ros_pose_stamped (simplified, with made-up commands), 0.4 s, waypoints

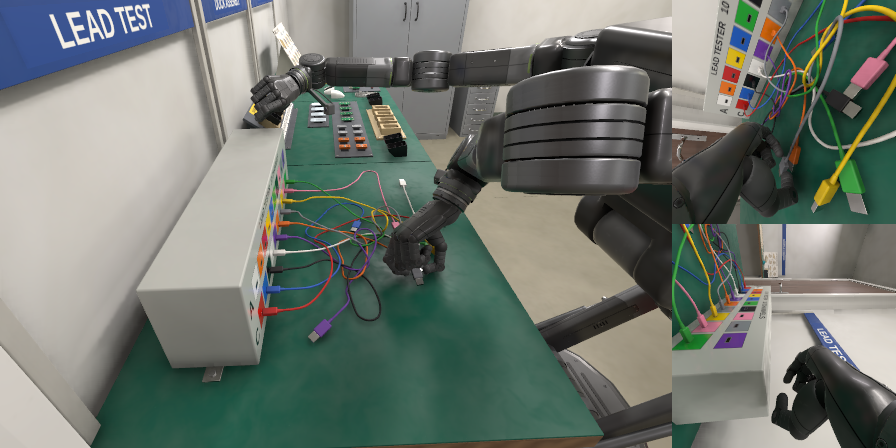R 736 -308 172, 80 29 -52, -9 92 37, 6, tips 17 31 106, 18 62 108, 6 43 74, -10 40 66, -21 39 59. L 418 59 2, -4 44 -90, -100 -9 0, 12, tips 17 -28 106, 17 -66 107, 6 -43 75, -10 -40 66, -21 -39 60. Base. Camera 569 512 431, -2 -83 -56, -100 4 -2
right_pose: {position: {x: 0.7363, y: -0.3079, z: 0.1725}, orientation: {x: 0.046, y: 0.871, z: 0.191, w: 0.450}}
right_gripper: {position: 0.0064}
right_thumb: {thumb_x: 0.0172, thumb_y: 0.0315, thumb_z: 0.1064}
right_index: {index_x: 0.0178, index_y: 0.0624, index_z: 0.1078}
right_middle: {middle_x: 0.0060, middle_y: 0.0433, middle_z: 0.0739}
right_ring: {ring_x: -0.0096, ring_y: 0.0402, ring_z: 0.0661}
right_little: {little_x: -0.0214, little_y: 0.0387, little_z: 0.0593}
left_pose: {position: {x: 0.4183, y: 0.0595, z: 0.0023}, orientation: {x: -0.720, y: 0.655, z: 0.169, w: 0.154}}
left_gripper: {position: 0.0121}
left_thumb: {thumb_x: 0.0174, thumb_y: -0.0276, thumb_z: 0.1063}
left_index: {index_x: 0.0174, index_y: -0.0662, index_z: 0.1074}
left_middle: {middle_x: 0.0064, middle_y: -0.0431, middle_z: 0.0747}
left_ring: {ring_x: -0.0100, ring_y: -0.0401, ring_z: 0.0662}
left_little: {little_x: -0.0211, little_y: -0.0386, little_z: 0.0600}
base: {forward: 0.0000, left: 0.0000, turn_left: 0.000}

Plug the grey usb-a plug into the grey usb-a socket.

right_pose: {position: {x: 0.7362, y: -0.3077, z: 0.1729}, orientation: {x: 0.045, y: 0.871, z: 0.191, w: 0.450}}
right_gripper: {position: 0.0061}
right_thumb: {thumb_x: 0.0174, thumb_y: 0.0309, thumb_z: 0.1065}
right_index: {index_x: 0.0179, index_y: 0.0625, index_z: 0.1075}
right_middle: {middle_x: 0.0057, middle_y: 0.0433, middle_z: 0.0735}
right_ring: {ring_x: -0.0096, ring_y: 0.0403, ring_z: 0.0663}
right_little: {little_x: -0.0209, little_y: 0.0388, little_z: 0.0589}
left_pose: {position: {x: 0.4182, y: 0.0598, z: 0.0019}, orientation: {x: -0.720, y: 0.655, z: 0.168, w: 0.154}}
left_gripper: {position: 0.0064}
left_thumb: {thumb_x: 0.0173, thumb_y: -0.0321, thumb_z: 0.1063}
left_index: {index_x: 0.0174, index_y: -0.0622, index_z: 0.1074}
left_middle: {middle_x: 0.0064, middle_y: -0.0432, middle_z: 0.0748}
left_ring: {ring_x: -0.0100, ring_y: -0.0402, ring_z: 0.0659}
left_little: {little_x: -0.0207, little_y: -0.0386, little_z: 0.0600}
